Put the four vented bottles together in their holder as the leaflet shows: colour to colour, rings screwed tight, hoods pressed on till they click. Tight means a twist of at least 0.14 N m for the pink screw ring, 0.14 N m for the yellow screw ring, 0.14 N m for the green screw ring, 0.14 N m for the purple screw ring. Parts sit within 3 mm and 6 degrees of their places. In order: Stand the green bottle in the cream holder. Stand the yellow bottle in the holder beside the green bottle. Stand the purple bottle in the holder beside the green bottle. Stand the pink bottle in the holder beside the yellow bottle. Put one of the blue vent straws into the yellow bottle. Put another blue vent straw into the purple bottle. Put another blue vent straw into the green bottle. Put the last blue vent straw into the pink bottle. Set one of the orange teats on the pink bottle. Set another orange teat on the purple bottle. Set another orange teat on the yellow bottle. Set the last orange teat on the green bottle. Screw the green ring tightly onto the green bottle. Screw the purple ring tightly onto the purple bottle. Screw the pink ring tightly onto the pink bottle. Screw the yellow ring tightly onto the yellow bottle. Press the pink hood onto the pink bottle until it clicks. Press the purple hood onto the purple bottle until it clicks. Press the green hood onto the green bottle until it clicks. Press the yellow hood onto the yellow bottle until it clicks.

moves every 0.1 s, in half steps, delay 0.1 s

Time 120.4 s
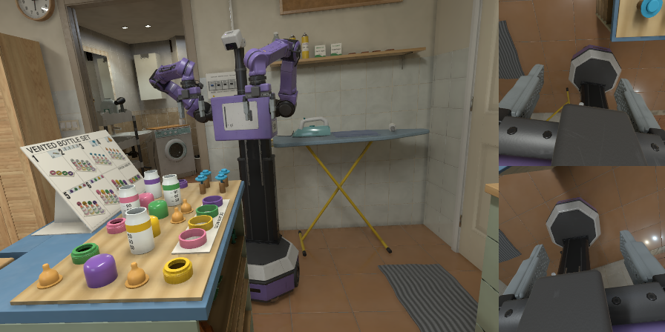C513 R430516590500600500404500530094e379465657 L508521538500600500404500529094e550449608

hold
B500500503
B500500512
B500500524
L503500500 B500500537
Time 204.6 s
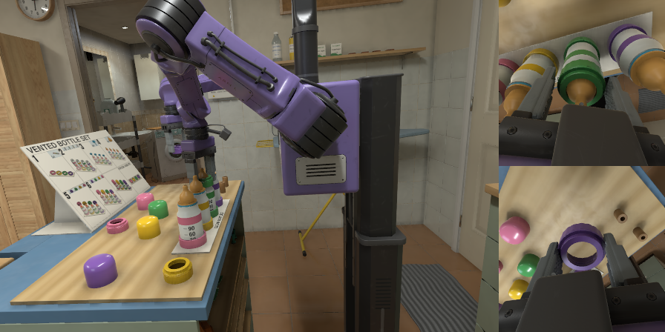C513 R430542514500600500570500571055e500479559 L460557451500600499540501592066e471467376

L500500500500362500500e549448541
L500500500500360500500
L500500500500360500500e558456547
L500500500500368500500
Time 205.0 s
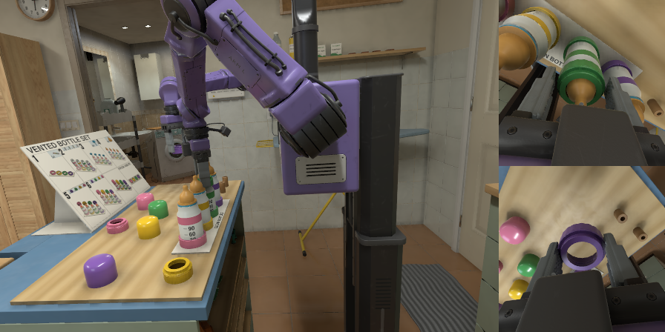C513 R430542514500600500570500571055e500479559 L460557451500600500448501586066e483455386

L500498500501408501500e539476531
L500498500501454501500
hold
hold
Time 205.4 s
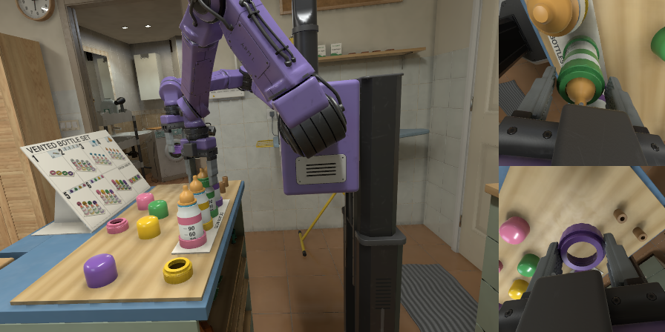C513 R430542514500600500570500571055e500479559 L460557451500600500413500549066e488452389

hold
R500500500 L500500500500500500460
L501500501500500500460
L500500500500500500460
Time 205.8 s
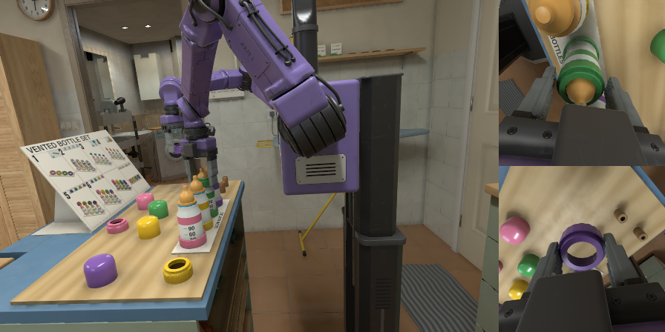C513 R430542514500600500570500571055e500479559 L460557451500600500413500549057e488452389

L500500500500500500490
L500500500500508500490
L501504499500548500490
L501508499500594500500e455530466
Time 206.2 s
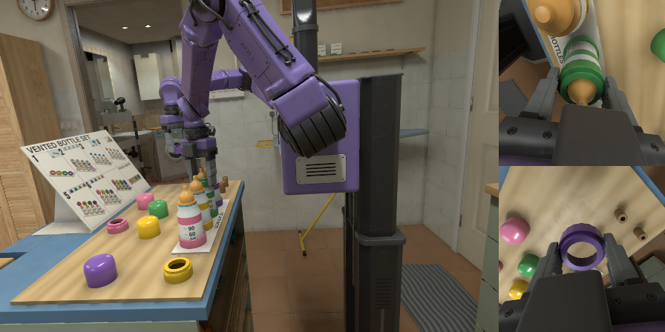C513 R429542514500600500570500571055e500479559 L460557451500600500414500551056e488452390

L501508499500628500500e440544453
L500510500499638499500e434552450
L500510500499640499500e437556453
L500510500499640499500e440560459
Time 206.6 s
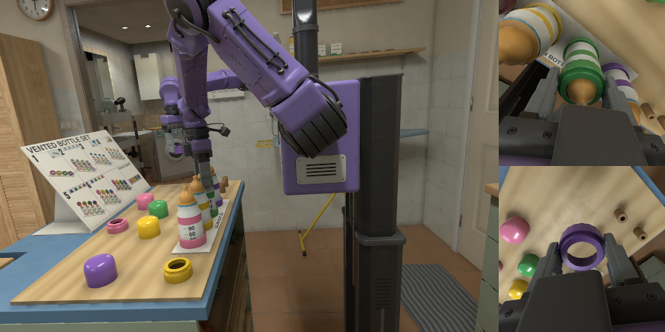C513 R430542514500600500570500571055e500479559 L460557451499600500470500595057e480457383

L500512500499642499500e444562460
L501512499499642499500e448564464
L500512497499642499500e452566469
L500514497499640499500e456566473
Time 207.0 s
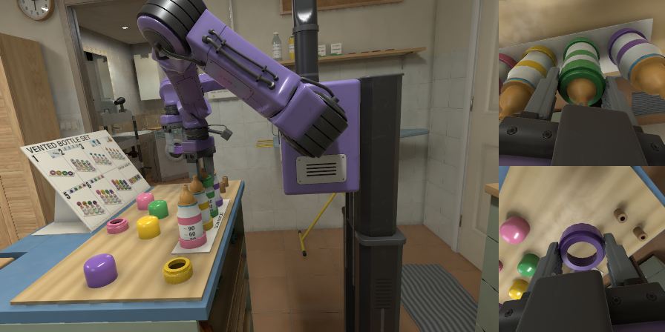C513 R430542514500600500570500571055e500479559 L460558451499600500552500585057e471467375

L499514499499642499500e461568477
L500514500499642499500e465568481
L500516500500642500500e468568484
L499516499500640500500e470568484
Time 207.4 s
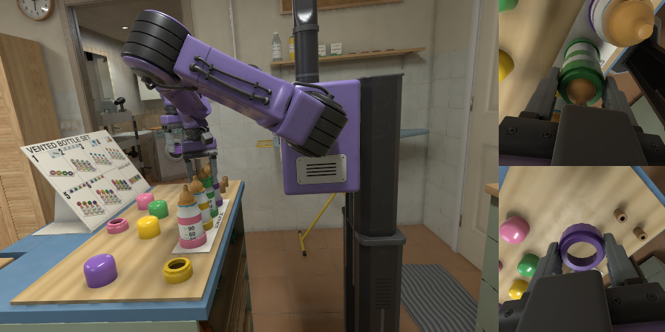C513 R430542514500600500570500571055e500479559 L460558451500600500599500516056e464478371

L499516499500640500500e472570486
L499518499500642500500e476568490
L499518499500642500500e479568493
L499518499500642500500e482568493
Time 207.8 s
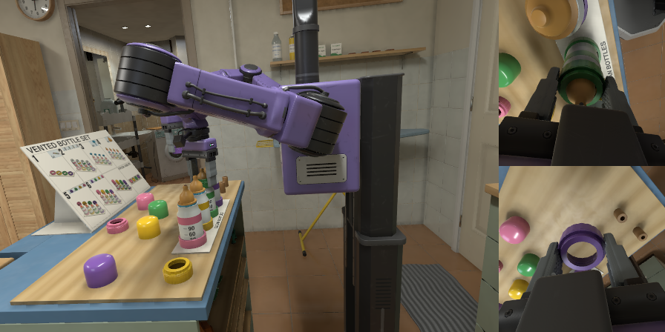C513 R430542514500600500570500571055e500479559 L460558451500600500577500437057e460489368

L499518499500640500500e483570497
L499518499499642499500e484570498
L500518500499642499500e487566498
L500518500500642500500e490566501
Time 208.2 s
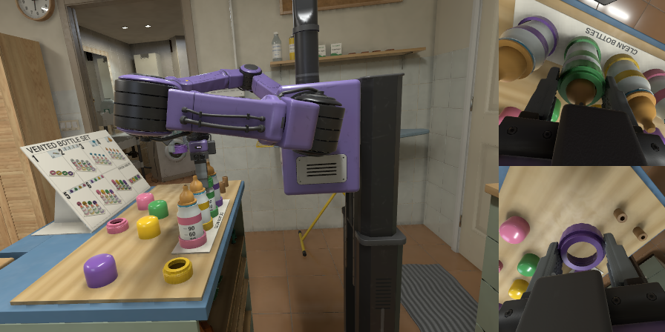C513 R430542514500600500570500571055e500479559 L460558451500600500503500400057e457499367

L500516500500642500500e493566499
L499514499500634500500e494566500
L499514499499596499500
hold
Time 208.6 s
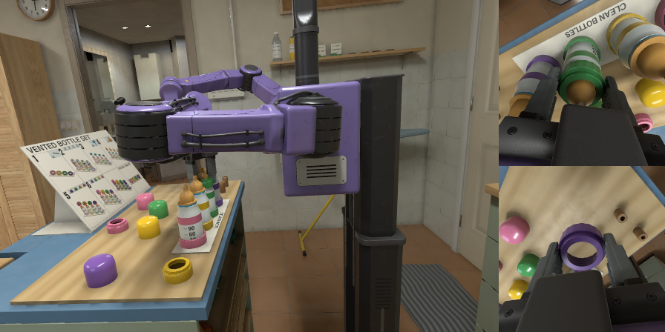C513 R430542514500600500570500571055e500480558 L460559451499600500429500429056e456509367

L500514500
hold
hold
L500514500500550500500
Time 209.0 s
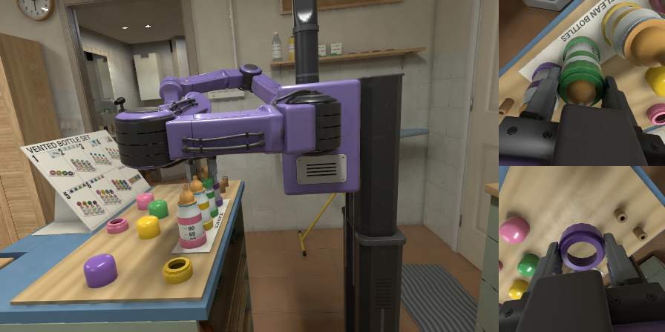C513 R430542514500600500570500571055e500479559 L460559451500600500421500439056e455512367

L500516500500600500500e500554506
L500514500499640499500e500570508
L500514500499640499500e503574511
L499514499499600499500e503550509
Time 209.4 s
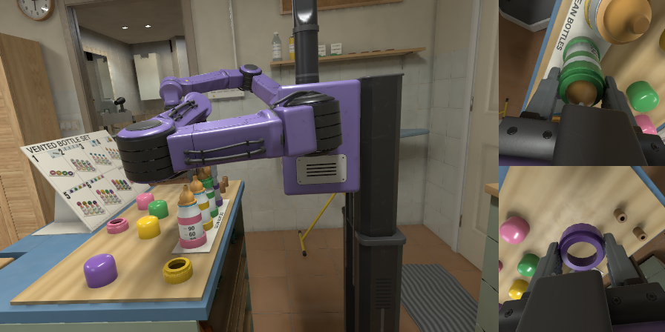C513 R430542514500600500570500571055e500479559 L460559451499600500400499491055e455517368

hold
hold
hold
hold
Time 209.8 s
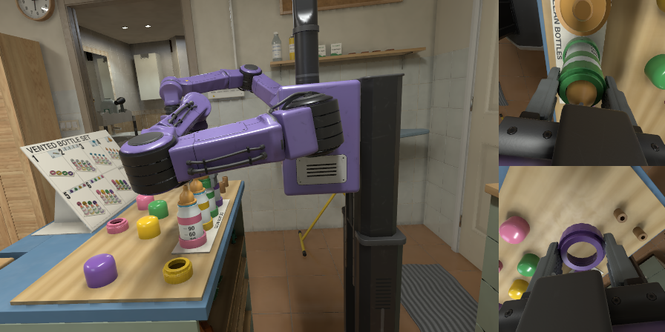C513 R430542514500600500570500571055e500479559 L460559451500600500403500522055e455523369

L500504500
L500496500
L500494500
L500494500500502500514
L501496499500502500511
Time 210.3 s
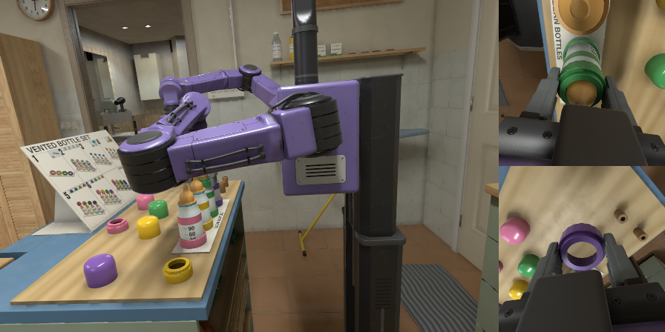C513 R429542514500600500570500571055e500479558 L460558451500600500403500523060e455522369

hold
hold
L500498500
L499486501
L499470501500498500500
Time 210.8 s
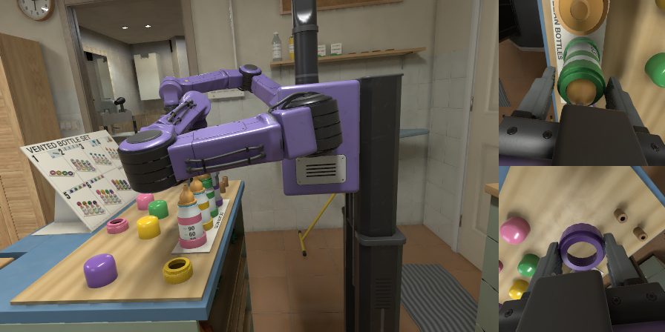C513 R429542514500600500570500571055e500479558 L460558450500600500403500524066e455522369

L497440500500490500500
L493416499500480500500
L482410496500456500500e503416497
L472422494500434500500e507422493
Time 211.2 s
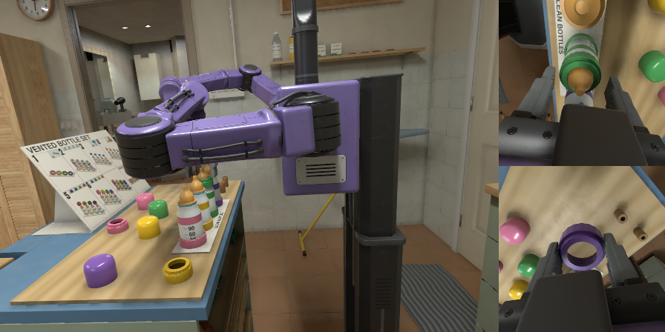C513 R429542514500600500570500571055e500479559 L459549451500600500402500519066e455514369

L462452493500414500500e510436490
R500500497500498500500 L458478491500404500500e511448486
R507500490500494500500 L456504493500398500500e510464487
R517498478500488500500 L456516493500398500500e509472489
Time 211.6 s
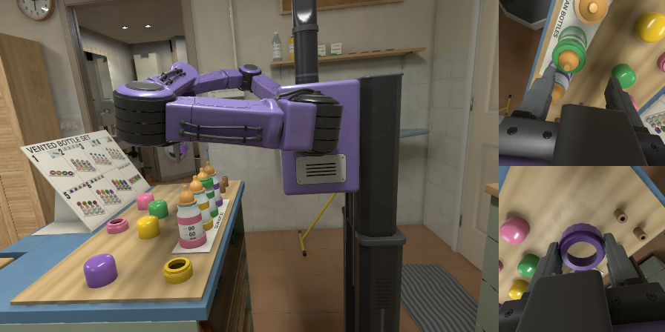C513 R430542514500600500570500571055e500479559 L454539449500600500404500473066e456501368

R533496456501478501500 L456524493500398500500e507480490
R549494435500468500500 L456526490501398501500e506484492
R561492417500460500500 L456528490500398503500e506484494
R569492410499456499500 L456526490499398501504e506482497
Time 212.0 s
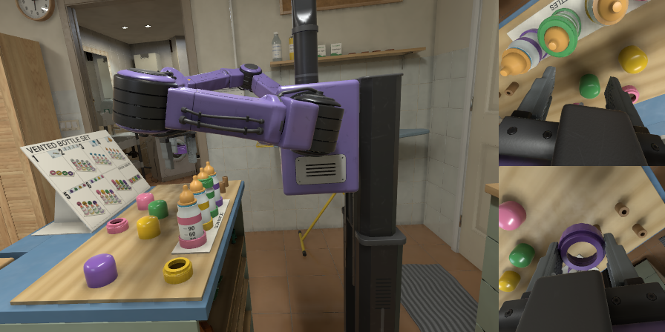C513 R435541506500600500559500581055e501477558 L445543448501600500444500417066e458496365

R570492406500452500500 L458526491500400500500e506480500
R571492407499452499500 L458526491500400500500e504482501
R571492407499452499500 L456528493501398501500e504484501
R571492407499452499500 L456528493499398501500e503486506
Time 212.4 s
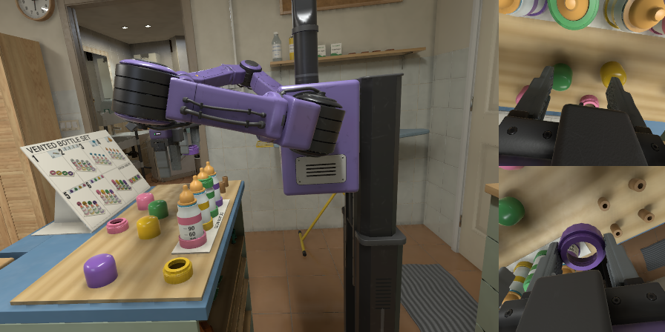C513 R446540492499600501537500593055e500475555 L438547447501600500495500400070e459494366

R569498410500454500500 L456528493500398500500e503486509
R561504417500458500500 L458526491500400500504e503484511
R544514440499470499500 L458526491501398501500e503484511
R527520462499480499500 L458526491499398501500e501486513
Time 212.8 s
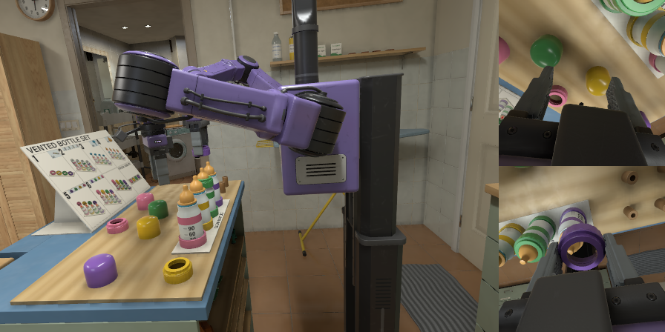C513 R458539476499600501510499599055e496471549 L430552445501600500554499416074e459491367

R513516485 L456526493499398501500e500488517
L456528493499400501500e500488520
L456528493501400501500e500488520
L456526493501398501503e500490523
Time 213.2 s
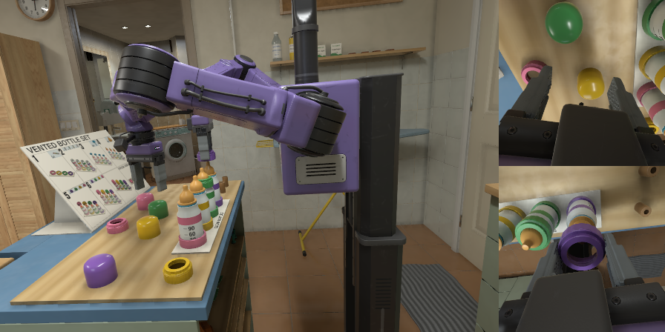C513 R461542471500600501501499600055e494471547 L423557444500600499593499464074e459489370

L458526491500398500500e498492524
L458528491500398500495e498494527
L456526493500398500500e497496528
L456526493499398501500e498498530
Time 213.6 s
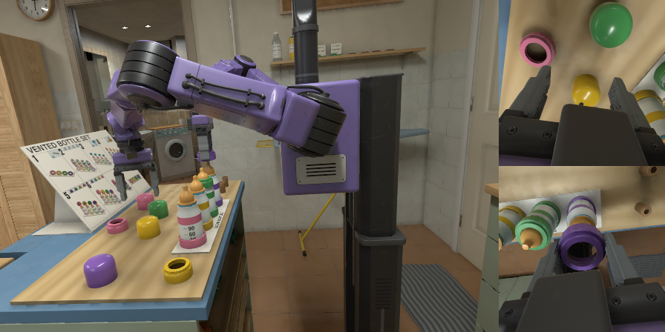C513 R461542471500600500501500600055e494471547 L415562443501600500597499525072e459487374

L456526493499400501500
L456526490500400503500
L456526490501400501500
L458526491501400501500e494508534
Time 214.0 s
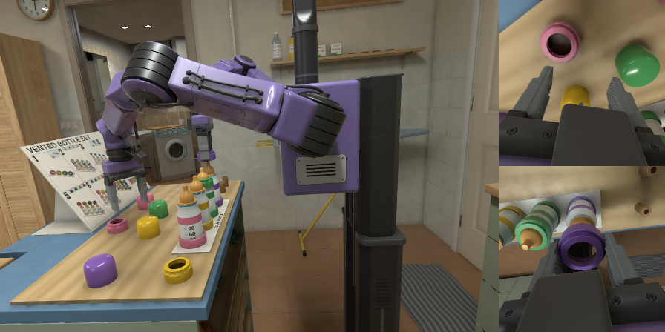C513 R461542471500600500501500600055e494471547 L407567441500600499564500576072e459487380

L459526493500402500500e493516532
L462524493500410500500
L470518496500430500500
L480514497501454501500
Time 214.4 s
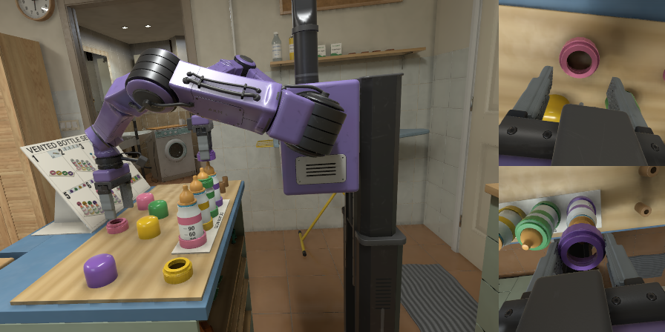C513 R461542471500600500501500600055e494471547 L400571440501600500510500600072e458489386

R501500499 L490506499500476503500
hold
hold
L500500500500500500500
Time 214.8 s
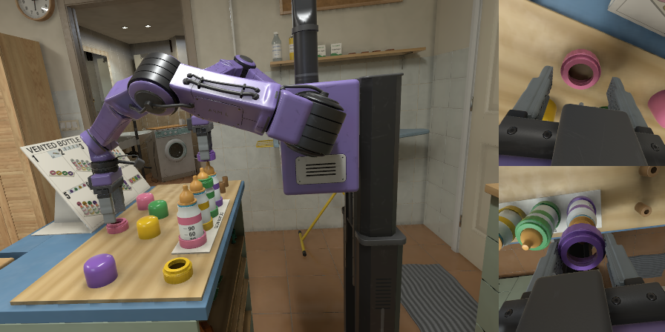C513 R461542471500600500501500600055e494471547 L397573440500600500488500599072e458490388

hold
hold
R500508500500492500500
R501520501500486500500
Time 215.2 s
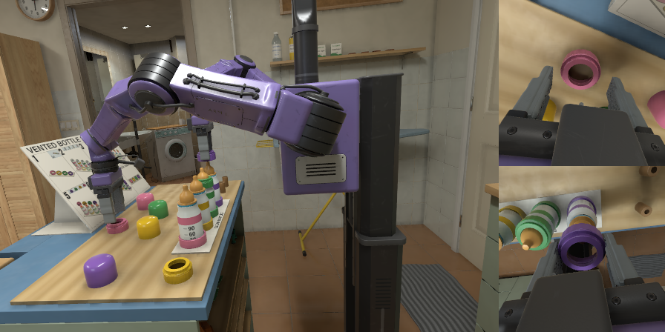C513 R461542471500600500501500600055e494471547 L397573440500600500488500599072e458490388

R501538501499480499500 L501506499
R500552500499478499500 L501516499
R500560500500478500500 L501532499
R500562500500478500500 L501542499
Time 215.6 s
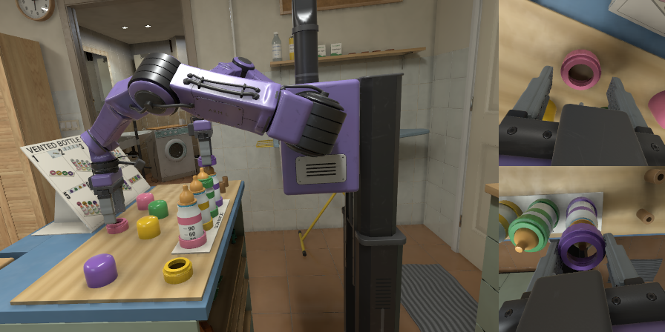C513 R461549471500600500489500599055e491474547 L397575439500600500488500599072e457491388

R500550500499480501500 L501540499
R500536500499480501500 L501530499
R500518500499486501500 L500516500
R501512501500492500500 L501508501500500500460
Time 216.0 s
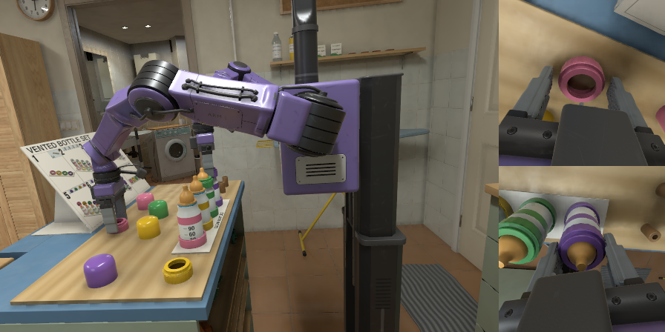C513 R461556471499600500477500597055e489477547 L398581439500600500488500599072e456494389

L499504501500500500460
L497502500499500499460
L497500500500502500490
R499512501501508499500 L497498500500500500490
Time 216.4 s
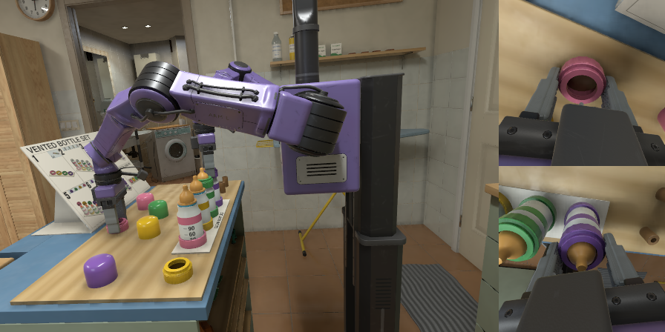C513 R462556471499600500475500597055e489477547 L398581439500600500488500599056e456494389

R499512501500548497500 L500488500500500500490
R499512501500594497500 L503472497
R499512501500628497500 L518448487500492500500e513458470
R500512500499638499500 L536428473501484499500
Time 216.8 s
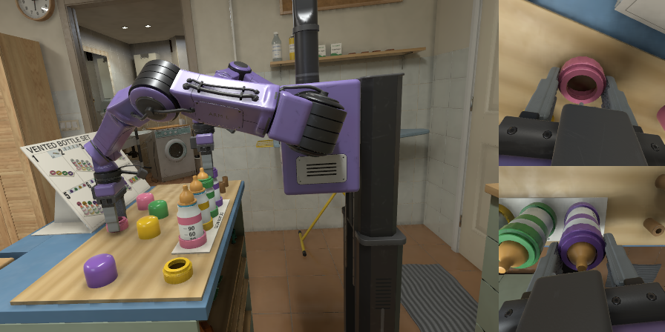C513 R461556471499600500498500600055e489477547 L398580439500600499489500599056e457492389

R500512500500642500500 L558418457501474499500
R500512500500642500500 L571418447500468497500
R499512501499642499500 L582424441499464499500
R499512501499642499500 L587430440500462497500e567418431
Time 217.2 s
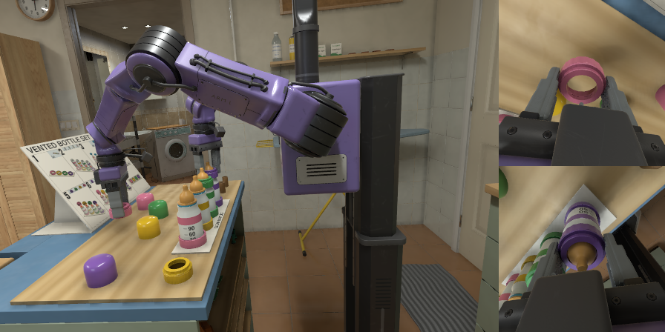C513 R462556471499600500573500568055e489477546 L406566433499600500476499597056e463479379

R500512503499642499500 L588434438500462497500e573426431
R501512501499642499500 L588436436499462496500e577434433
R501512501499642499500 L588436436497462497500e585438438
R500512503497642500500 L590436437497460497500
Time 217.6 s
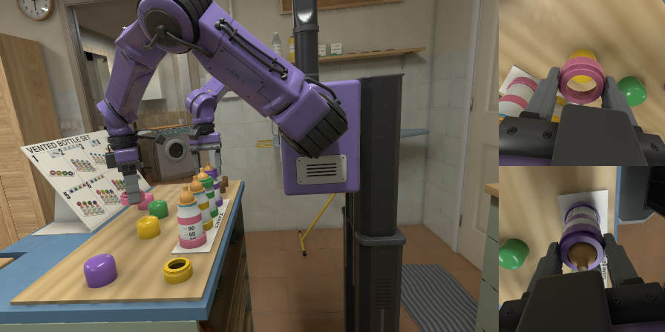C513 R461556471500600500598500479055e488477546 L424553420499600500452499588056e479462364

R500512503500642500500 L590436440499460499500
R501512501500642500500 L588436438500462497500
R501512501500642500500 L584440440500464497500e598478434
R501512501500642500500 L577444444500466497500e580504421
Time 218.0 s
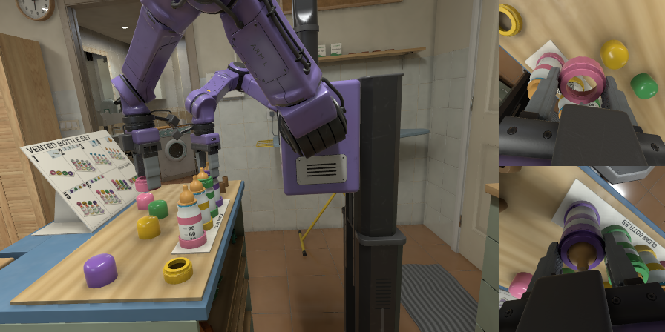C513 R461557471500600500549500413055e488477546 L439542410499600500433499574056e497454353

R501512501499642499500 L561456457499472496500e554522424
R501512501499642499500e499500499 L541470471497480497500e532526444
R501512501499642499500 L521486485
R500512500499642499500 L506494494499496499500
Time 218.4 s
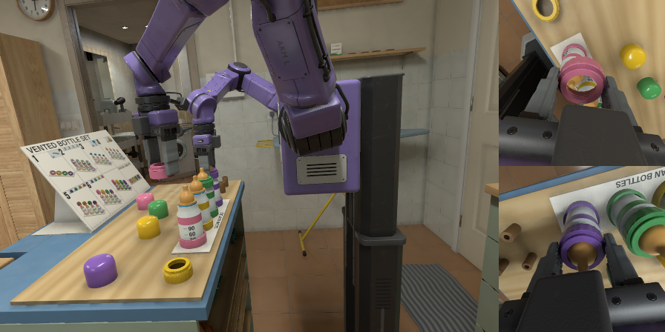C513 R461557471499600500477500403055e488477547 L449535403500600500423499564056e504457344

R500512500499642499500
R501512499499642499500 L499500499
R501510499500642500500
R501510499500634500500
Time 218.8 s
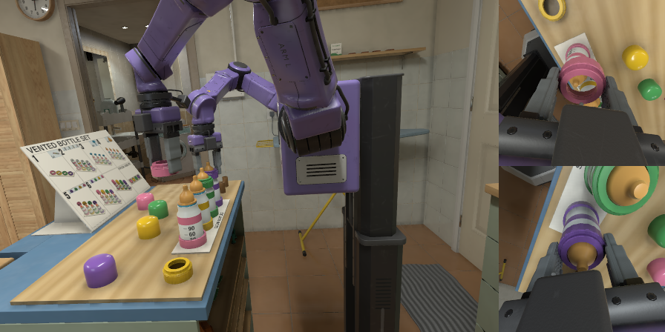C513 R461557471500600500411500454055e489477546 L450534402500600500422500562056e505458342

R500510500500596500500
R500510500
hold
hold
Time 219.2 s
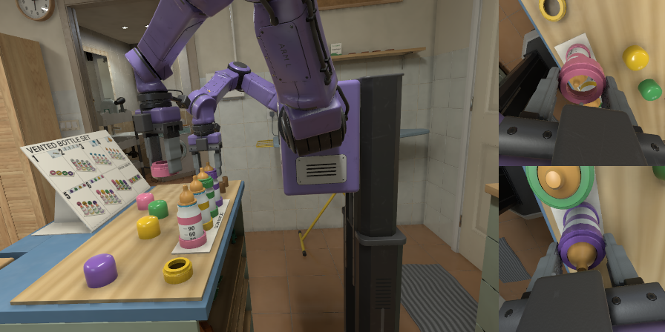C513 R461557471500600500401500514055e488477546 L450534402500600500422500562056e505458342

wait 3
L497502500
hold
hold
R500510500500502500514 L497500500
R500510500500502500511
hold
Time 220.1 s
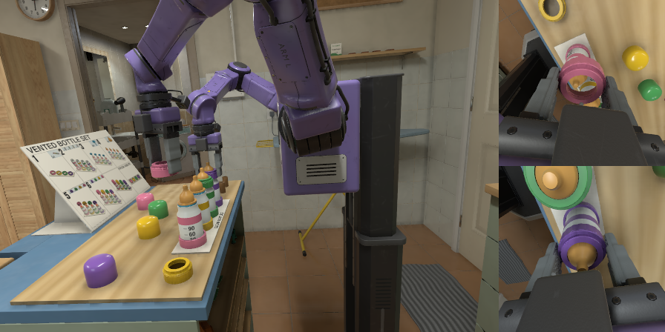C513 R462558471500600500401500515069e488477546 L450534402500600500422500562056e505458342

hold
R501496499499474501500
R500494500499428501500
R500494500500386500500
